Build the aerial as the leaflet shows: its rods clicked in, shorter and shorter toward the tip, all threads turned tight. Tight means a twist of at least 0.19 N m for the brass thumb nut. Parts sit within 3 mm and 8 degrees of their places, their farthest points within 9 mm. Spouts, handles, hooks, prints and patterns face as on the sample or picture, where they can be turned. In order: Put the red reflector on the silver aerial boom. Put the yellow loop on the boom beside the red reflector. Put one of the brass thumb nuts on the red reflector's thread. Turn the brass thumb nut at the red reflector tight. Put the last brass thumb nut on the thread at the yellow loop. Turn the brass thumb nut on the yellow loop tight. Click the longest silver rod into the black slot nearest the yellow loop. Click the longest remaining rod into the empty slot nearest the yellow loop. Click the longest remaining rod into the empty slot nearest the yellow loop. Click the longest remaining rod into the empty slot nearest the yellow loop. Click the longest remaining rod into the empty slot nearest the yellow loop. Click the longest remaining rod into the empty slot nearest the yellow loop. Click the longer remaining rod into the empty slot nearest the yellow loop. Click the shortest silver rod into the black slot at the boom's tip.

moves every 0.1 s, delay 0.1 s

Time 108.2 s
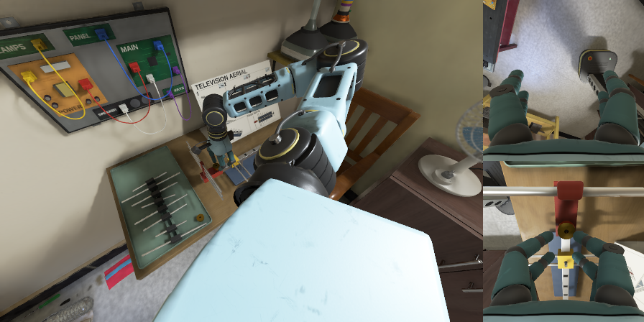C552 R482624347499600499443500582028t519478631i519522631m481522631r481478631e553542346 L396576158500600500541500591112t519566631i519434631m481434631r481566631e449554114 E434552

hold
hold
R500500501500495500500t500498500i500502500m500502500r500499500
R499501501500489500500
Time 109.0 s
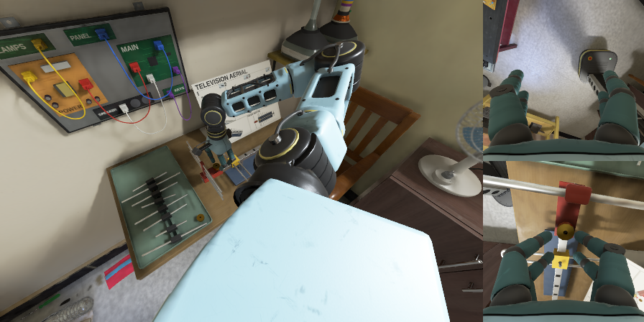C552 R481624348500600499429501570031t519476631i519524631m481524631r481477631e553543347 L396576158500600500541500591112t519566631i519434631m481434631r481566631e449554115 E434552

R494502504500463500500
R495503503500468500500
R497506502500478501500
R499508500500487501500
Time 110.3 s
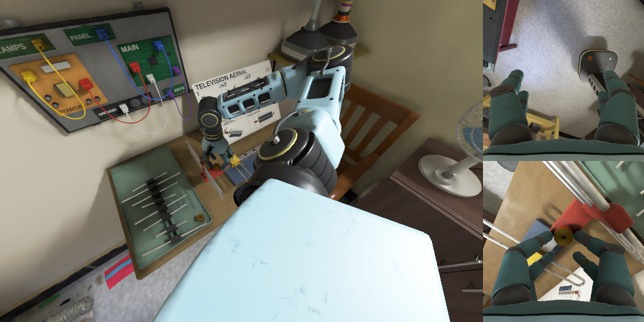C552 R478628350500600499403500526027t519479631i519522631m481522631r481478631e550546349 L396576158500600500541500591112t519566631i519434631m481434631r481566631e449554115 E434552

Rt500501500i500499500m500495500r500504500
Rt500499500m500498501r500502501
Rt500498501m500502503r500498503
Rt500510496i500483493m500488495r500512495
Rt500522490i500466482m500471483r500529483
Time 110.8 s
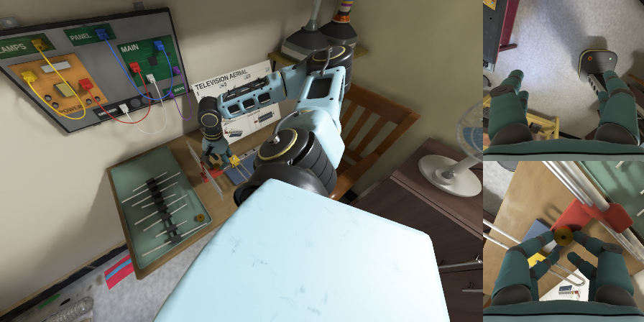C552 R478628350500600499403500526025t519479631i519521631m481514630r481485630e550546349 L396576158500600500541500591112t519566631i519434631m481434631r481566631e449554115 E434552

Rt500530484i500456470m500462471r500538471
Rm500470476r500530477
R501499499500501500500m500470477r500530477
R502499499500508500500
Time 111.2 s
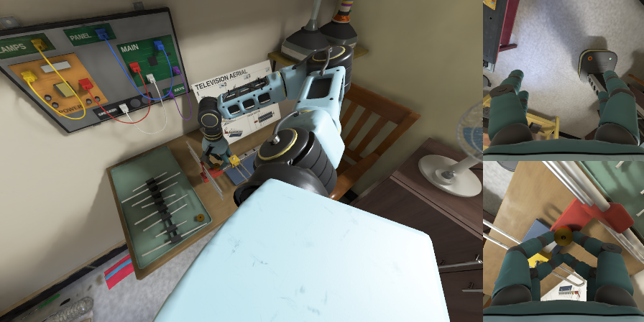C552 R478628350500600499403500526020t519482629i519518630m481505626r481495626e550546349 L396576158500600500541500591112t519566631i519434631m481434631r481566631e449554115 E434552

R503499498500516500500
R504499498500522500500
R505499498500525500500
R505499497500526500500
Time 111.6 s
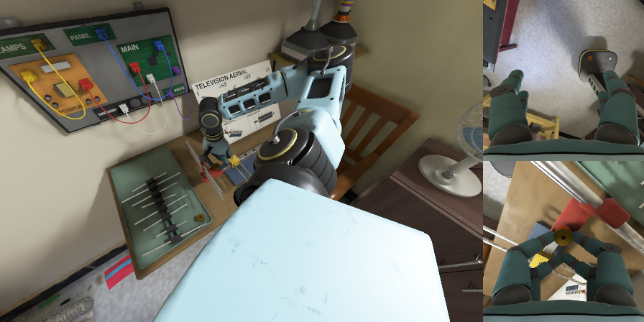C552 R479628349500600499408500538019t519482629i519518630m481505627r481495626e550545349 L396576158500600500541500591112t519566631i519434631m481434631r481566631e449554115 E434552

R505499497500527500500
R504499497500527500500
R504499497500527500500
R504499496500527500500
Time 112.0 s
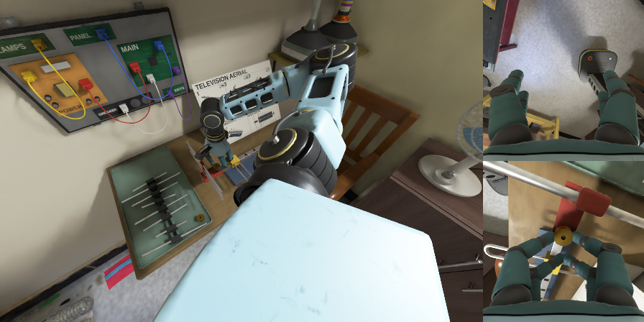C552 R480628349500600500422500563019t518482629i519518630m481505627r481495626e551544348 L396576158500600500541500591112t519566631i519434631m481434631r481566631e449554115 E434552

R504499496500526500500
R503499497500522500500
R502499497499516500500e503502499
R502499498499512500500
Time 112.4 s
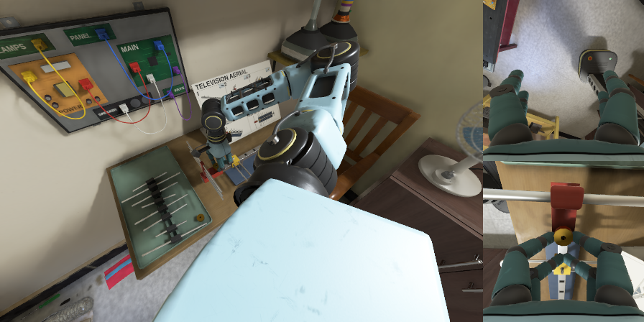C552 R481628348500600500442500581019t518482629i519518630m481505627r481495626e552544348 L396576158500600500541500591112t519566631i519434631m481434631r481566631e449554115 E434552

R501500500500498500500
hold
hold
hold
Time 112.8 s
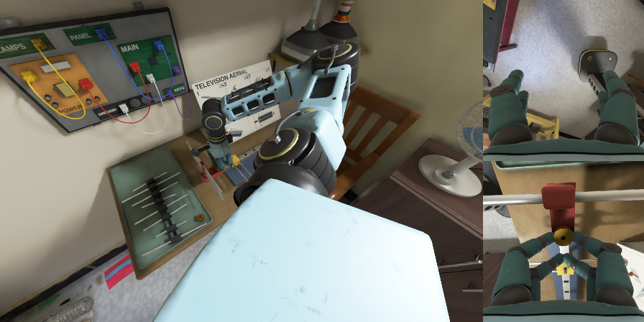C552 R481628347500600500445500583019t518482629i519518630m481505627r481495626e552544348 L396576158500600500541500591112t519566631i519434631m481434631r481566631e449554115 E434552

hold
R502499499500508500500
R502498498500514500500
R502498498500514500500
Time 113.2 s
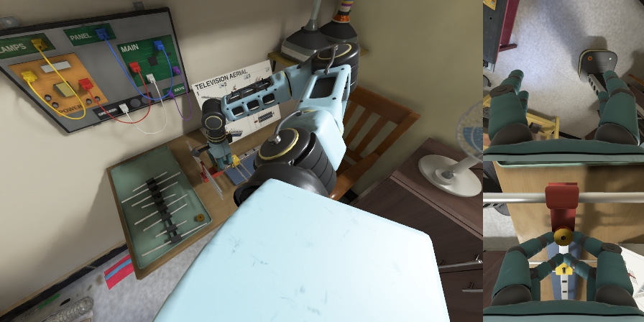C552 R481628348500600500444500583019t518482629i519518630m481505627r481495626e552544348 L396576158500600500541500591112t519566631i519434631m481434631r481566631e449554115 E434552

hold
R502498499
hold
hold
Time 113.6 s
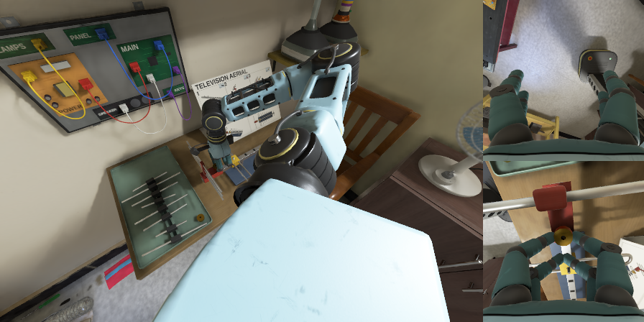C552 R481628347500600500454500589019t518482629i519518630m481505627r481495626e552544347 L396576158500600500541500591112t519566631i519434631m481434631r481566631e449554115 E434552

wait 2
Rt501522490i499465480m500476484r500524484
Rt500508497i500487495m500491495r500509495
Rt500499500i500501500m500501500r500499500
Rt500497500i500503500m500503500r500497500
Rt500495500i500504500m500505500r500495500
Rt501491501i500507500m500514502r500486502
